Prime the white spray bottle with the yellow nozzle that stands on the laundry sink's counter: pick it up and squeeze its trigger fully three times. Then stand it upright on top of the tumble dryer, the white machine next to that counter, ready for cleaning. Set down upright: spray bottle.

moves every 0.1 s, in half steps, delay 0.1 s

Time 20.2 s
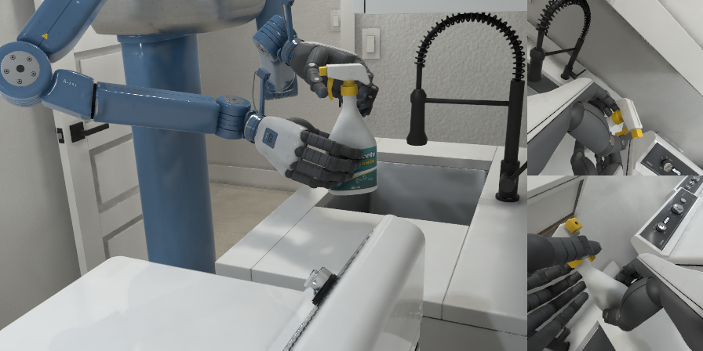C519 R543589542594533507507500400050t522530676i529600678m506601678r482600673l461597655e380542546 L539558543500534406402481492059t520475677i530397678m505393678r482384672l461399656e511578700

Lt501495499i500501499m500501499r500499500l500498500
Lt501497499i500497499m500497499r500496500l500495500
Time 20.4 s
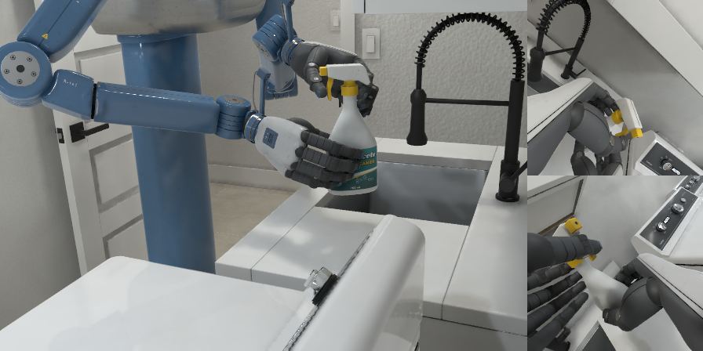C519 R543589542594533507508500400050t522530676i529600678m506601678r482600673l461597655e380542546 L539558543500534406402480492061t520476677i530396678m505392678r482383672l461397656e511578700

Lt501501499i500492500m501494499r500492500l500488500
Lt501502500i500491500m501494500r500492500l500489500
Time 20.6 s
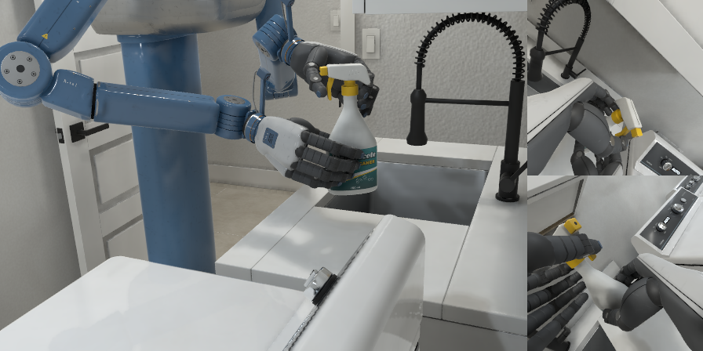C519 R543589542594533507508500400050t521530676i529600678m506601678r482601673l461597655e380542546 L539558543500534406402480493063t520476676i530394677m505390677r482381673l461394656e511578700

Lt501504500m501495500r500497500
Li500498501m500500501r500501500
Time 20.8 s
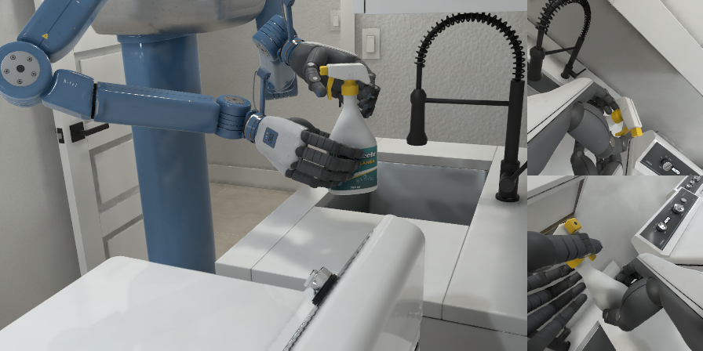C519 R543589542594533507508500400050t521530676i529600678m506601678r482601673l461597655e380542546 L539558543500534406402480493069t521477676i530388678m506386677r482375673l461386656e511578700

Li500501500m500503500r500503500
Li500502500r500503500
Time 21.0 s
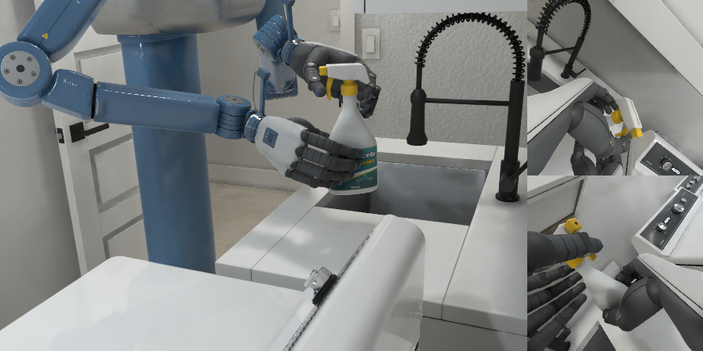C519 R543589542594533507508500400050t521529676i529600678m506601678r482601673l461597655e380542546 L539558543500534406402480493072t521479676i530386678m506385678r482376673l461385656e511578700

Lm500502500r500503500
Lr500503500
Lr500503500
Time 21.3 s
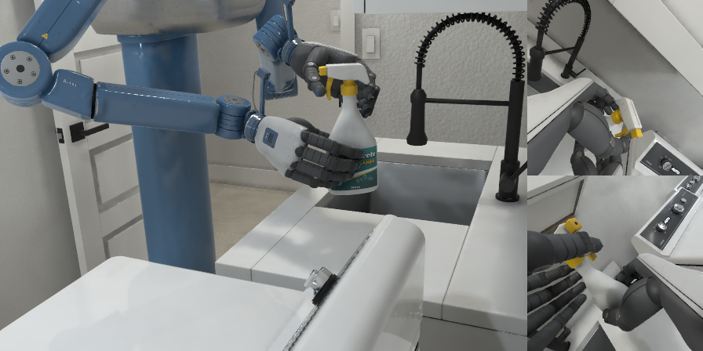C519 R543589542594532507508500400050t521529676i529600678m506601678r482601673l461597655e380542546 L539558543500534406402480493070t521479676i530388678m506388678r482380673l461385656e511578700

Lr500503500
Lt500497500i500503500m500503500r500503500l500501499
Lt500494500i500507500m500507500r500506500l500505499
Lt500491500i500510500m500510500r500501500l500508500
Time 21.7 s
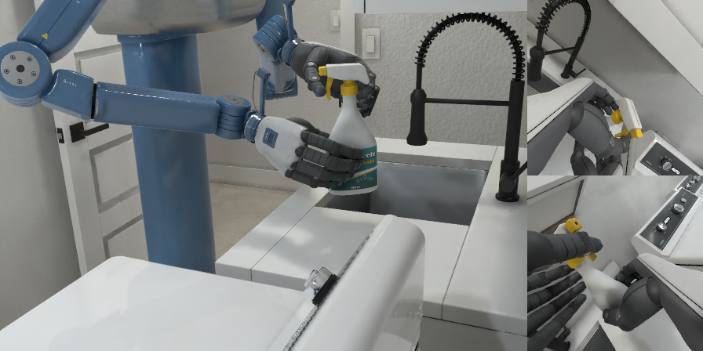C519 R543589542594532507508500400050t521529676i529600678m506601678r482601673l461597655e380542546 L539558543500534406402480493068t522479676i530389678m506389678r482382673l461386655e511578700

Lt500502500i500511500m500506500l500510500
Li500511500m500499499r500499500l500510500
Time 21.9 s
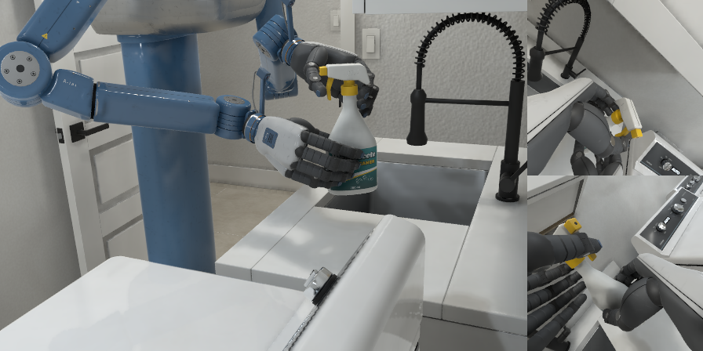C519 R543589542594533507508500400050t521530676i529600678m506601678r482601673l461597655e380542546 L539558543500534406402480493062t521477676i530396678m506392679r482383673l461391655e511578701

Lt500494500i500501500m500502499r500501500l500504500
Lt502479498i500502499m500504499r500502500
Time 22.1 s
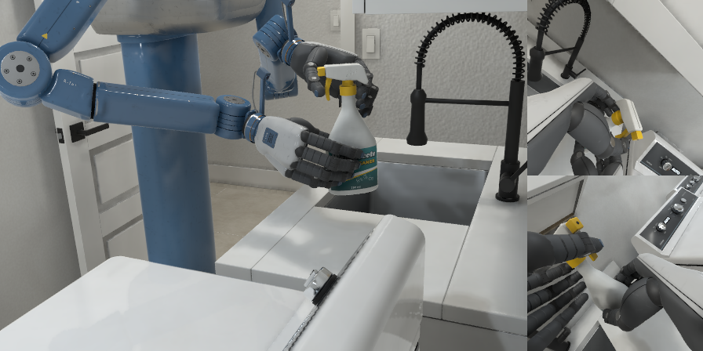C519 R543589542594532507508500400050t521530676i529600678m506601678r482601673l461597655e380542546 L539558543500534406402480493063t521481676i530400678m506393678r482382673l461398655e511578701

Lt503467495i499508498m500508499r500504500
Lt502468494i499513497m500510498
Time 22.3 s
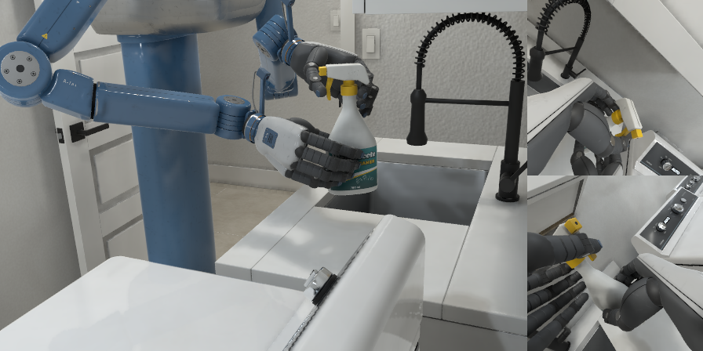C519 R543589542594532507508500400050t521530676i529600678m506601678r482601673l461597655e380542546 L539558543500534406402480493059t521475676i530397678m506392678r482383673l461397655e511578701

Lt502473494i499517496m500514497r500506500
Lt503477495i500518496m500515497r500506499l500504500
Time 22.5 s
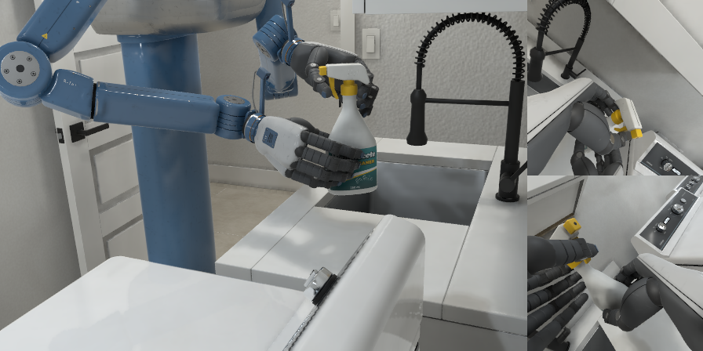C519 R543589542594533507507500400050t521529676i529600678m506601678r482601673l461597655e380542546 L539558543500534406402480492049t521466676i530399678m506394678r482384673l461397655e511578700

Lr500506499
Lr500506499
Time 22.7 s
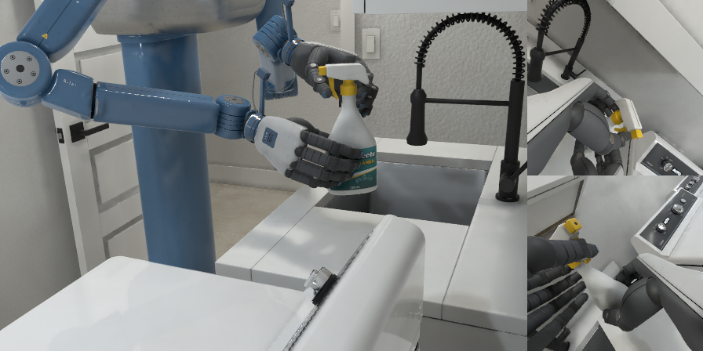C519 R543589542594533507507500400050t521529676i529600678m506601678r482601673l461597655e380542546 L539558543501535406402481492048t521467676i530401678m506396678r482385673l461399655e511578700

Lr500506500
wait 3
L497496505t502487498i499508499m500506499r500503500
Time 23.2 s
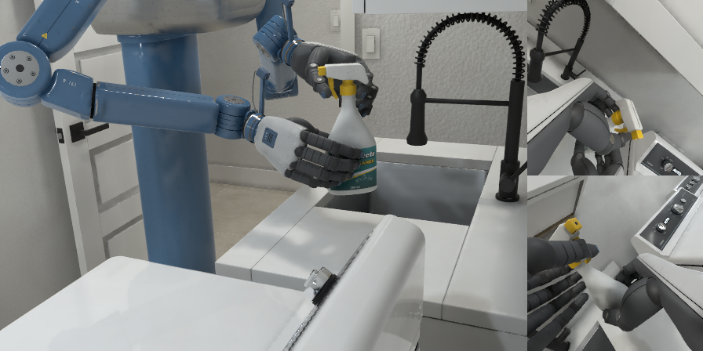C519 R543589542594532507508500400050t521529676i529600678m506601678r482601673l461597655e380541546 L540558543501535406402481492048t521468676i530401678m506396678r482386673l461401655e511578701

Lt499500500i500500501m500501500r500499500
L497496505t500501500i500499500m500499500l500499500
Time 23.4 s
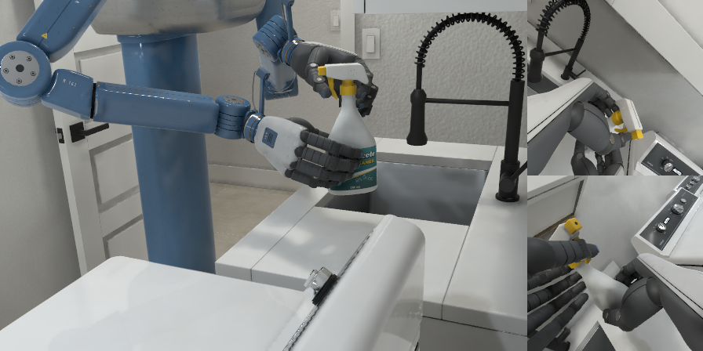C519 R543589542594532507508500400050t521529676i529600678m506601678r482601673l461597655e380541546 L540558543501535406402481492049t521469676i530401678m506396678r482386673l461401655e511578701

L497496505r500499500
Lt501495499i500501499m500501499r500499500l500498500
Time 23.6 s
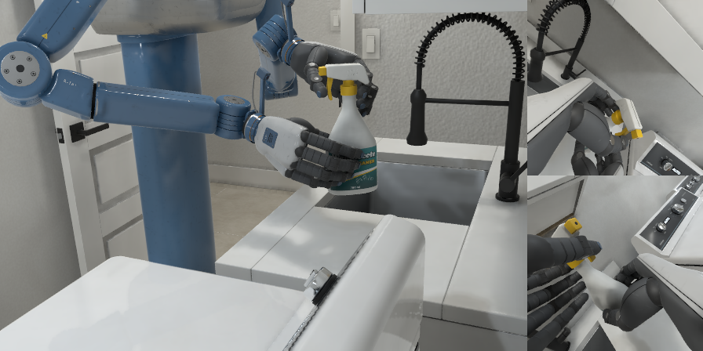C519 R543589542594532507508500400050t521529676i529600678m506601678r482601673l461597655e380542546 L539558543500534406402480493060t520476677i530398679m506393679r483384673l461401655e511578701

Lm500501499l500498500
Lt501497499i500498499m500498499r500496500l500494500
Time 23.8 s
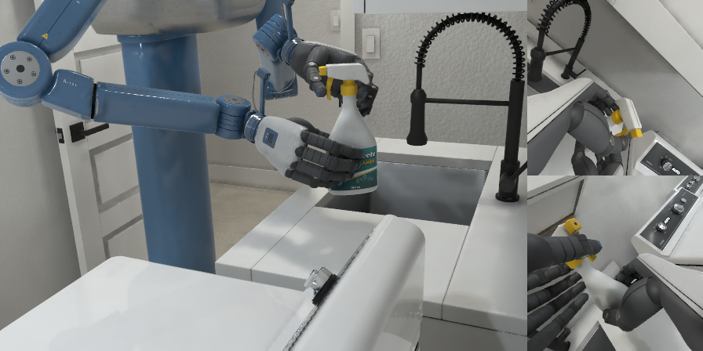C519 R543589542594533507508500400050t521529676i529600678m506601678r482601673l461597655e380542546 L539558543500534406402480493061t520477677i530397678m506392679r483383673l461400655e511578701

L500496506t501501499i500492499m500494499r500491500l500488500
L498490520t501506499i500487499m500490499r500488500l501487500
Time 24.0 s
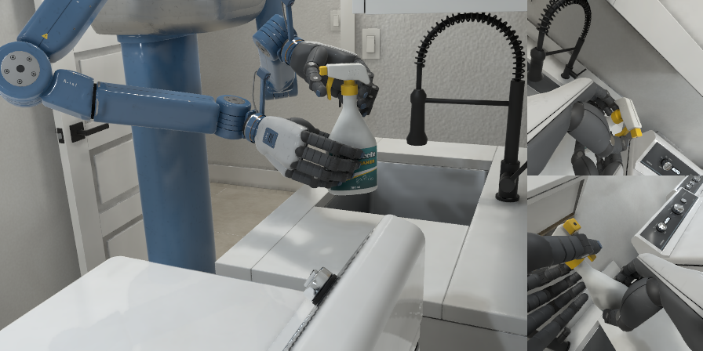C519 R543589542594533507508500400050t521529676i529600678m506601678r482601673l461597655e380542546 L539558543500534406402480493063t521476676i530395678m506390678r482381673l461396655e511578701

L500484540t501511500i499485500m500488500r500489500l501488500
L498476562t500513500i500488500m500490500r500490500l500488500e507504542
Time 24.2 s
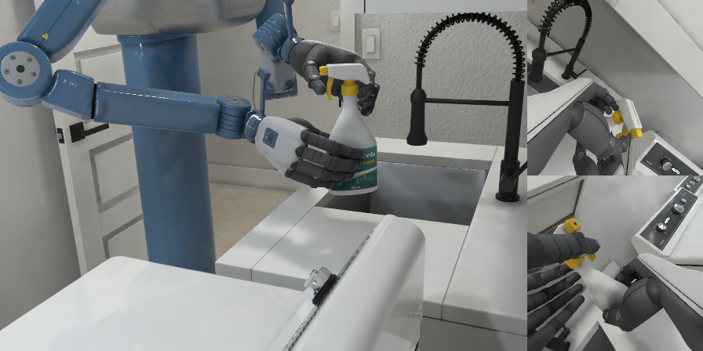C519 R543589542594533507508500400050t521529676i529600678m506601678r482601673l461597655e380542546 L539557545500534406402480493074t521480676i530386677m506384677r482373673l461387655e511578702

R496494501 L497470579t500508501i500494501m500495501r500495500l500492500e509504553
R487494490500502500500 L496460588m500499500r500499500e508504559
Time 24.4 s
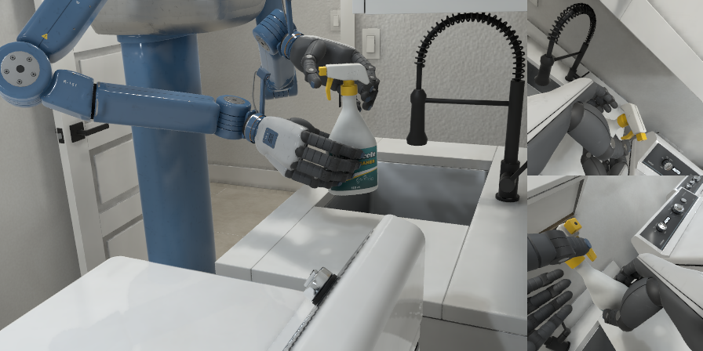C519 R543589542594532507508500400050t521529676i529600678m506601678r482601673l461597655e380542546 L539554552500534406402480492089t521488676i530378677m506377678r482367673l461379655e511579706

R474496475500506500500 L498456586m500501500r500502500l500498500e506502556
R455498451500512500500 L499460569l500497500e505500543
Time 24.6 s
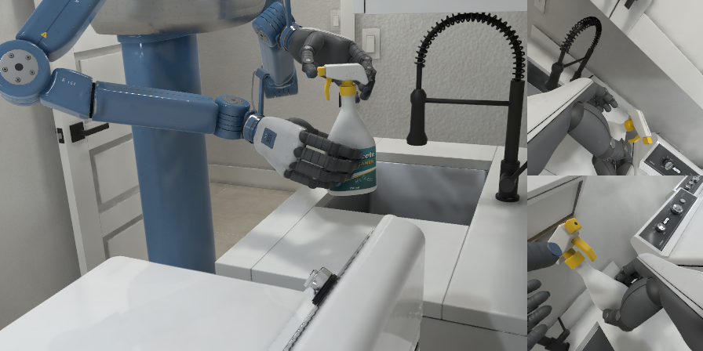C519 R542589540594532506507500400050t521529676i529600678m506601678r482601673l461597655e380541545 L539550561500534406402480492092t521490677i530377678m505377678r482367673l461377655e511579713

R440502433500516500500 L498470549r500503500e503500529
R429502421500518500500 L498484525r500503500e503500513
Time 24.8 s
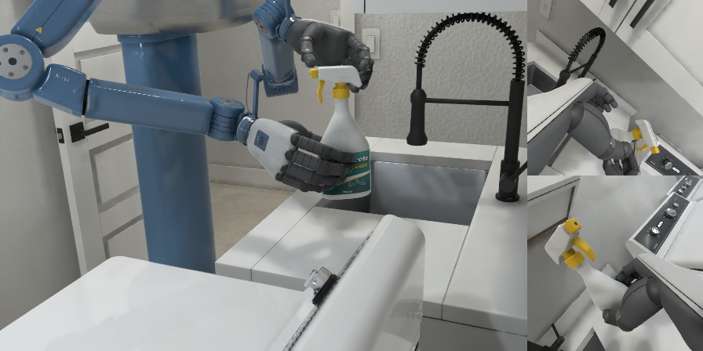C519 R537589534595532502502500400050t521529676i529600678m506601678r482601673l461597655e377538545 L539547567500534406402480493091t521490677i530378678m506377678r482368673l461374655e512579718

R427502418500520500500 Lr500503500
R426500416498520501500 L498498501r500503500
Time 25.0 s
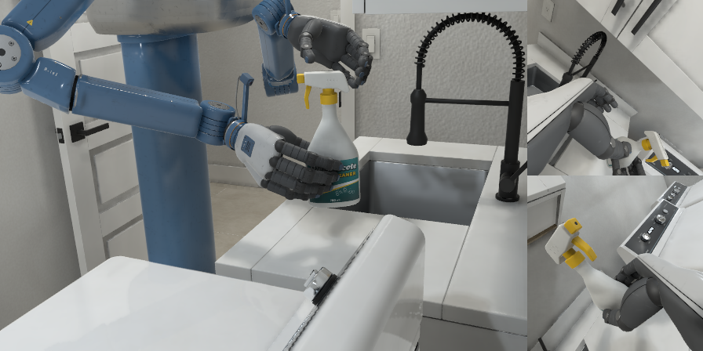C519 R530590526595533497497501400050t521529676i529600678m506601678r482601673l461597655e373534544 L539546569500534406402480493091t521490677i530378678m506377678r483370673l461374655e512579720

R426500416498520501500e472458489 Lr500503500
R426500416498520501500e475460490 Lr500503500
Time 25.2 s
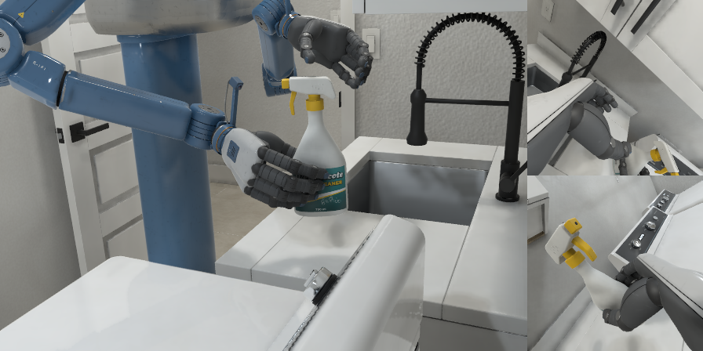C519 R522591516594533491490500400050t521529676i529600678m506601678r482601673l461597655e370529543 L539546569500534406402480493091t521490677i530378678m506377678r483372673l461374655e512579720

R426500416499522498500i501484497e476464494 Lr500503500
R426500416499522498500 Lr500503500
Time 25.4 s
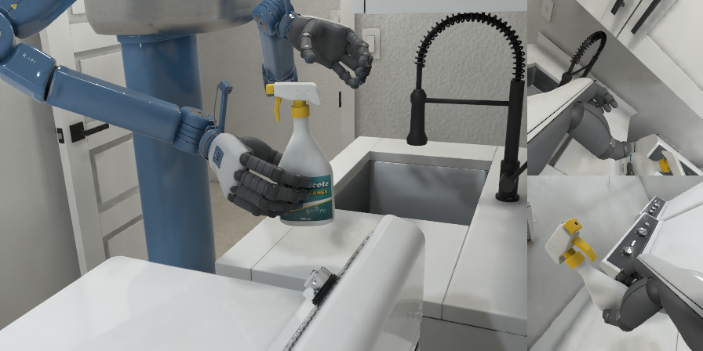C519 R515591507593533485484500401050t521529676i529600678m506601678r482601673l461597655e367525541 L539546569500534406402480493091t521490677i530378678m506377678r483374673l461374655e512579720

R426498416500522500500 Lr500503500
R424500415498522501500
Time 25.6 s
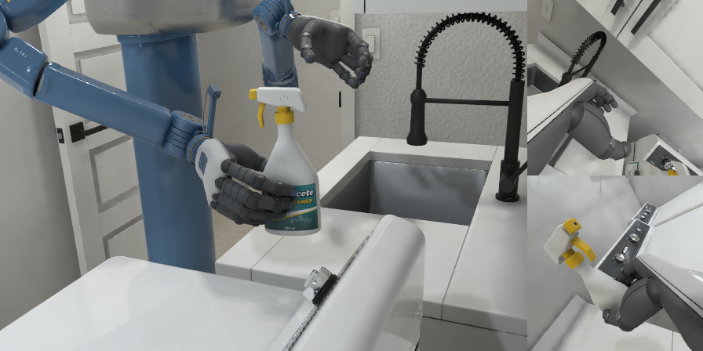C519 R508592498592532478477500403050t521529676i530600678m506601678r482601673l461597655e364521541 L539545569500534406402480493091t521490677i530378678m506377678r483376673l461374655e512579720

R426500414498522501500 L498498504
R424502415498522501500e489480499
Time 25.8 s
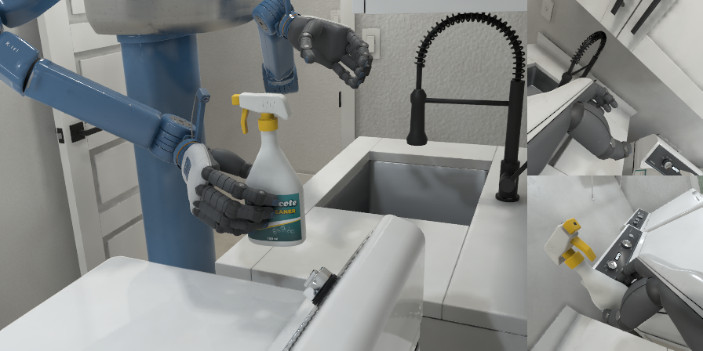C519 R500592489590533472470500404050t521529676i530600678m506601678r482601673l461597655e362518541 L539546569500534406402480493091t521490677i530378678m506377678r483377673l461374655e512579720

R427498415500522500500e489478496
R426500416498522501500e490482498
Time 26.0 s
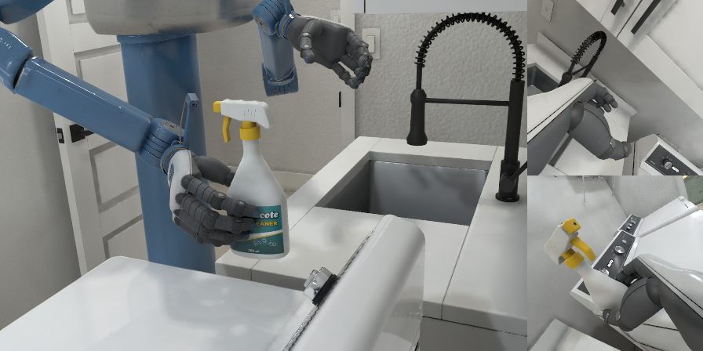C519 R493593480588533466464500407050t521529676i530600678m506601678r482601673l461597655e361515541 L539546569500534406402480493091t521490677i530378678m506377678r483377673l461374655e512579720

R426500414498522501500e493488501
R426500416498522501500e494490500
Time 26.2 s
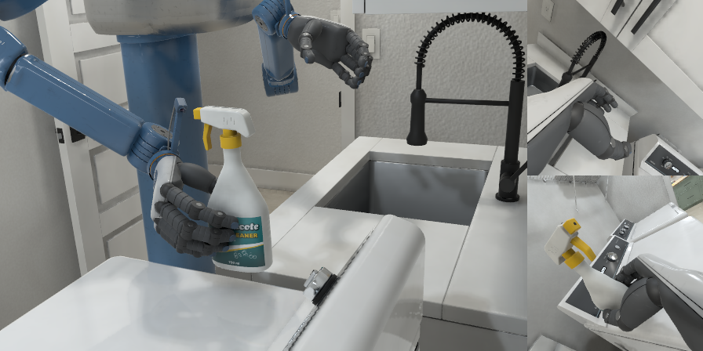C519 R485593470585533460458500409050t521529676i530600678m506601678r482601673l461597655e359513540 L539546569500534406402480493091t521490677i530378678m506377678r483377673l461374655e512579720

R426500416500522500500e496492498
R428502419498520501500e500498497
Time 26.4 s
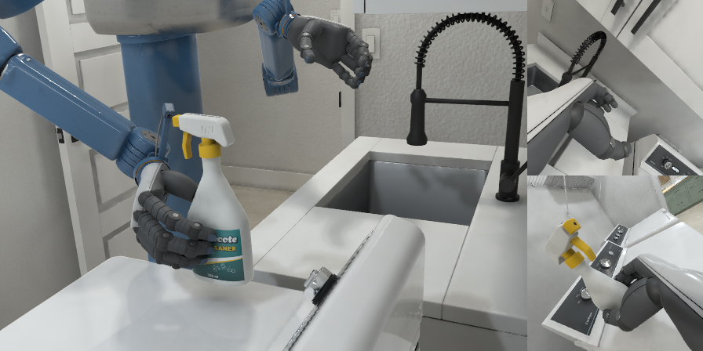C519 R478594461583533454452500412050t521529676i530600678m506601678r482601673l461597655e359511541 L539546569500534406402480493091t521490677i530378678m506377678r483377673l461374655e512579720

R436506426498518501500e504504499
R454516450498514501500e510516499
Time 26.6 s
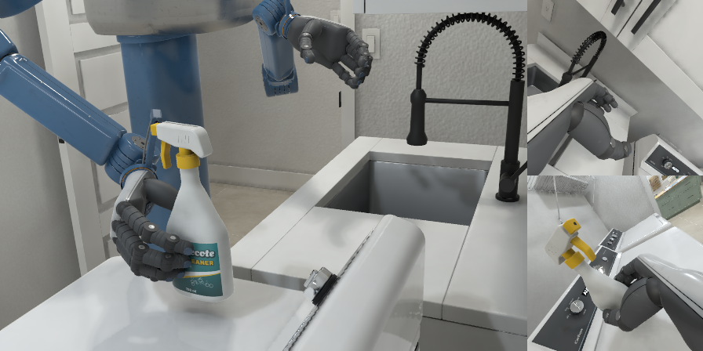C519 R471595452580533449447500416050t521529676i530600678m506601678r482601673l461597655e358511540 L539546569500534406402480493091t521490677i530378678m506377678r483377673l461374655e512579720

R472526474500510500500e513524502
R489530494e514530504
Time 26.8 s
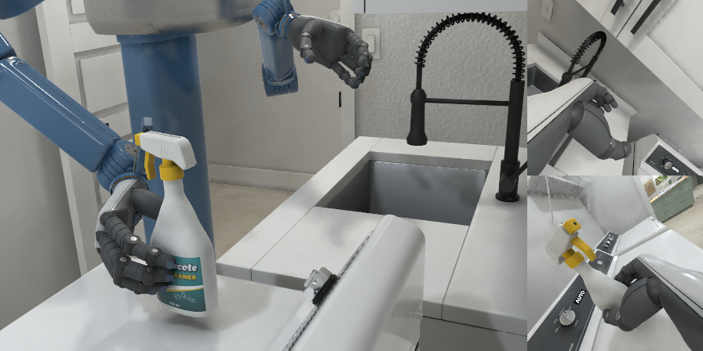C519 R467597447578533446443499418050t521529676i530600678m506601678r482601673l461597655e359511540 L539546569500534406402480493091t521490677i530378678m506377678r483377673l461374655e512579720

R496526501t504531493e514526504
R498524504
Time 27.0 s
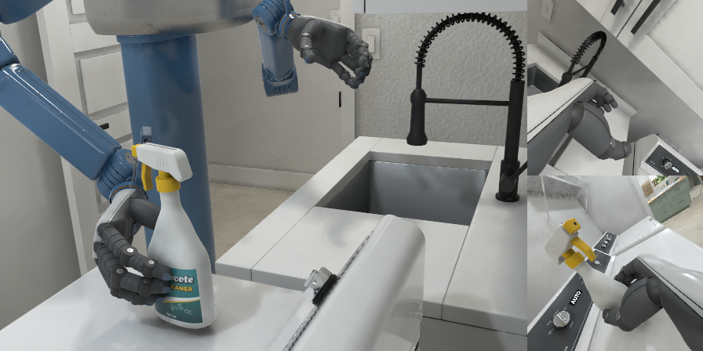C519 R466601446577533445442499418050t521529676i530600678m506601678r482601673l461597655e360514541 L539546569500534406402480493091t521490677i530378678m506377678r483377673l461374655e512579720

R497520505
R497510503
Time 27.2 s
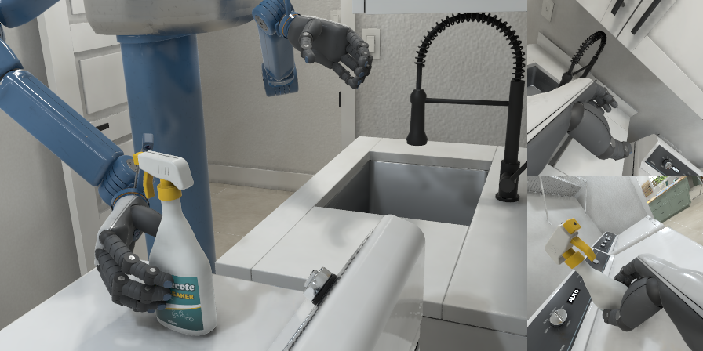C519 R466604446577532445442499419050t522529676i530600678m506601678r482601673l461597655e361517542 L539546569500534406402480493091t521490677i530378678m506377678r483377673l461374655e512579720

hold
hold
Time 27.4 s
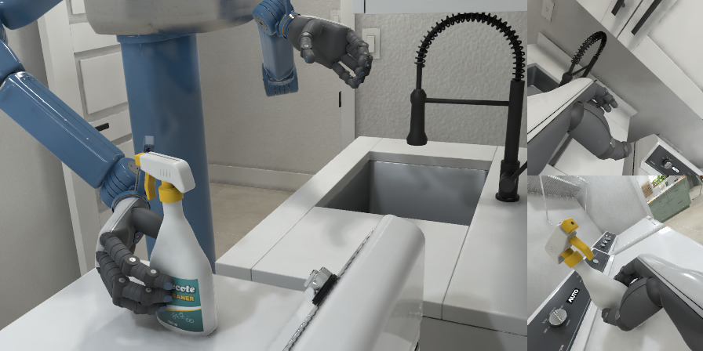C519 R466604446577532445442499419050t524529677i531600678m506601678r482600673l461597655e362518542 L539546569500534406402480493091t521490677i530378678m506377678r483377673l461374655e512579720

hold
Rt500531492
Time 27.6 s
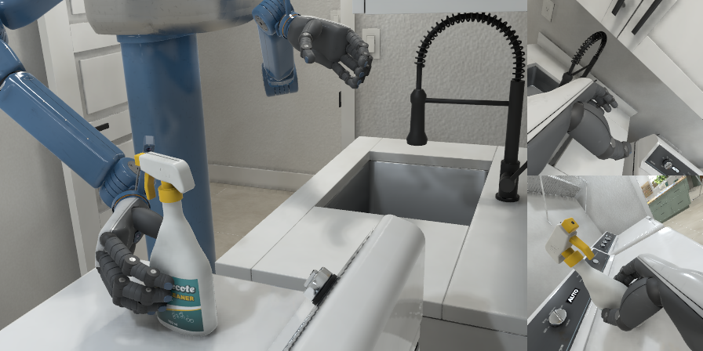C519 R466604446577533445442499419050t524529677i531600678m506601678r483600673l461597655e362518542 L539546569500534406402480493091t521490677i530378678m506377678r483377673l461374655e512579720

hold
Rt499516497i499492499m500496499r500498499
R497500505t500500501i500500501m500500501r500501500
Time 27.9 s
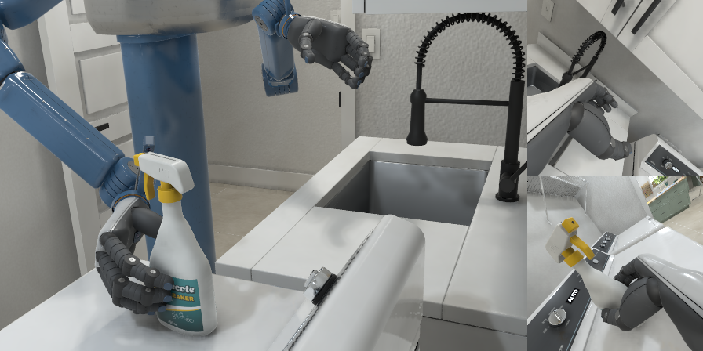C519 R466604446577533445442499419050t524529677i531600678m506600678r483600673l461597655e362518542 L539546569500534406402480493091t521490677i530378678m506377678r483377673l461374655e512579720

R497498505t500499500i500501500m500501500l500501500
Rr500501500
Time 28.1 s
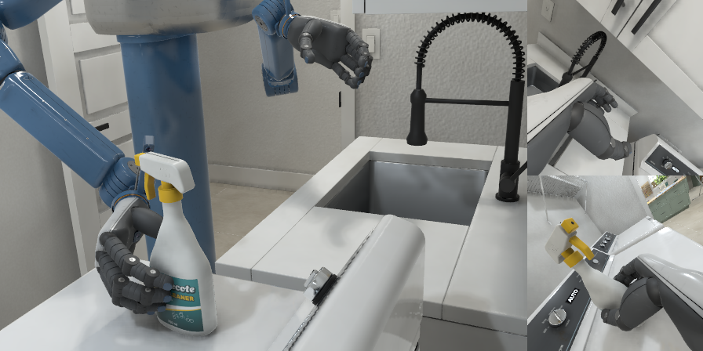C519 R466604446577533445442499419053t524527677i531601679m506601679r482600672l461597655e361518542 L539546569500534406402480493091t521490677i530378678m506377678r483377673l461374655e512579720

Rt500501499i500501499m500501499r500501500l500502500
Ri500502500m500502500r500502500l500502500
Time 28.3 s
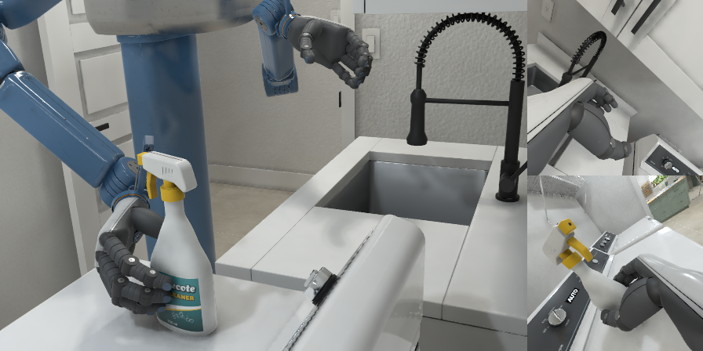C519 R466604446577533445442499419054t524526677i531601679m506602678r482601673l461598655e361518542 L539546569500534406402480493091t521490677i530378678m506377678r483377673l461374655e512579720

R491494508t500497500i500505500m500505500r500505500l500506500
R480492517t499494500i500509500m500508500r500509500l500512500
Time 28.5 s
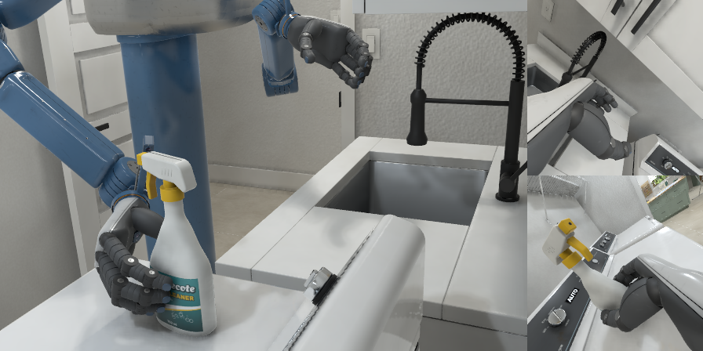C519 R466604446577533445442499419055t524526677i531602678m506603678r482602673l461599655e361518542 L539546569500534406402480493091t521490677i530378678m506377678r483377673l461374655e512579720

R464490528t498490500i499511500m500510500r500512500l500517500
R447488540t498490500i499511500m500511500r500512500l501512500e469472522
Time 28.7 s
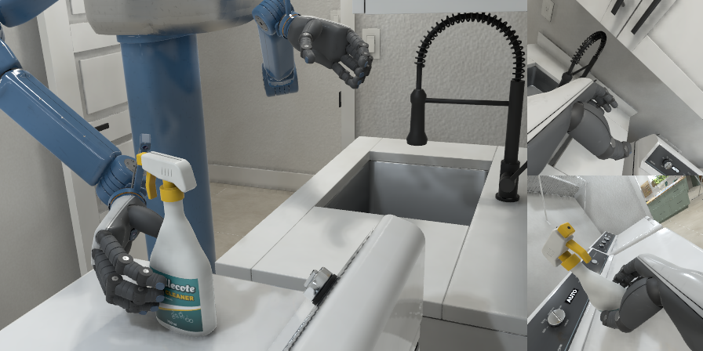C519 R463604448577533445442500419065t524522677i531608679m506608678r482608673l461607655e360517543 L539546569500534406402480493091t521490677i530378678m506377678r483377673l461374655e512579720

R435484548t498491500i499511500m499511500r500512500l501513500e461462525
R431484551t499493500i500508500m499509500r500509500l500510500e459460532
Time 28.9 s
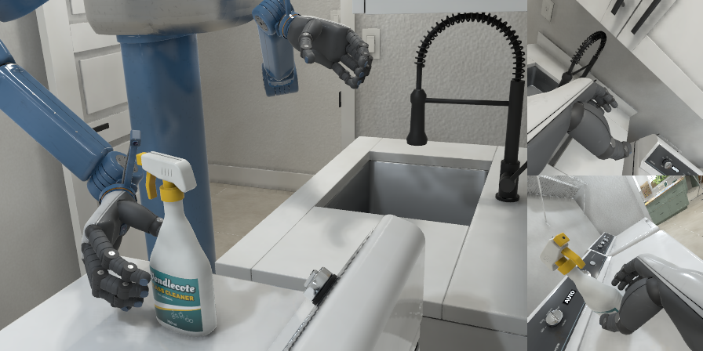C519 R458603452576534445442499419078t522515677i530615679m506615678r482616673l461616655e357514545 L539546569500534406402480493091t521490677i530378678m506377678r483377673l461374655e512579720

R428480551t499497500l500507500e456460541
R423476555l500503500e450468564
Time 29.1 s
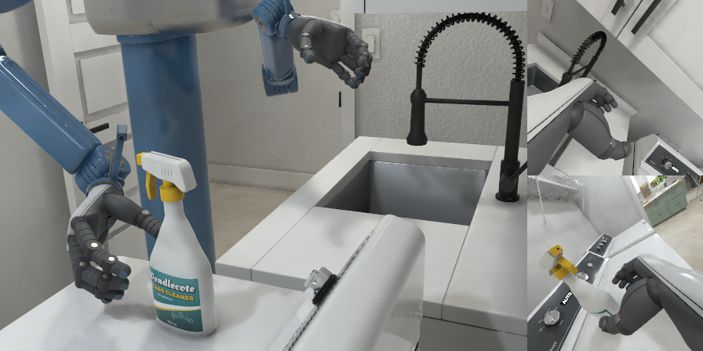C519 R451601457576534445442500419088t522511677i530621679m505621678r482622673l461625655e352509548 L539545569500534406402480493091t521490677i530378678m506377678r483377673l461374655e512579720

R428472554e446486597
R437474549e451506618
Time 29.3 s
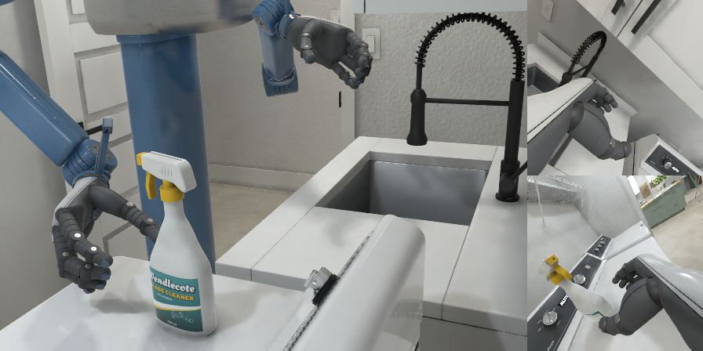C519 R443599462576534445442500419089t521511677i530621679m505622678r482623673l461626655e347505554 L539546569500534406402480493091t521490677i530378678m506377678r483377673l461374655e512579720

R446478541e464526633
R452482536l500501500e476532631
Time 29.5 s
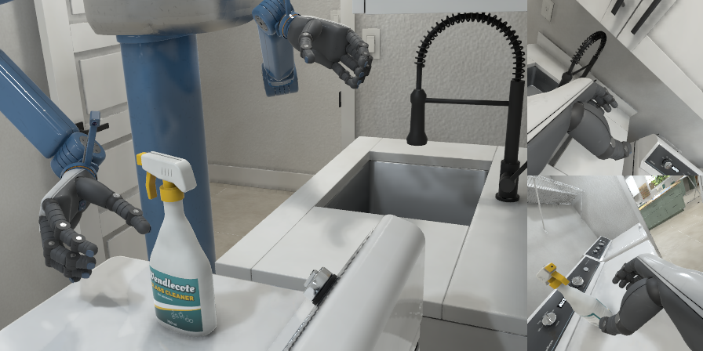C519 R437597467577534445442500419089t521511677i530621679m505622678r482623673l461626655e342504565 L539546569500534406402480493091t521490677i530378678m506377678r483377673l461374655e512579720

R459484530e486530615
R473488521e494522579
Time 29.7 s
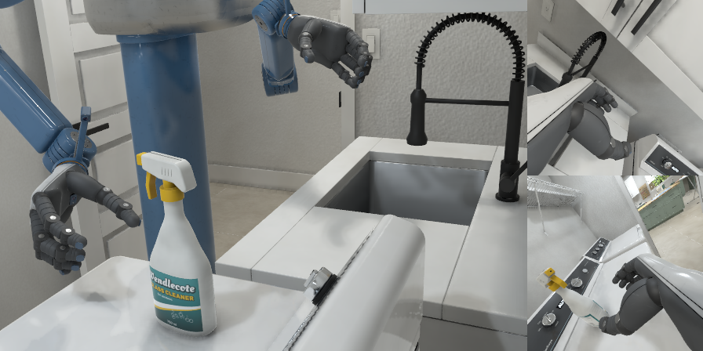C519 R433595470577534445442500419089t521511677i530621679m505622678r482623673l461626655e339507579 L539545569500534406402480493091t521490677i530378678m506377678r483377673l461374655e512579720

R488492510l499502499
hold
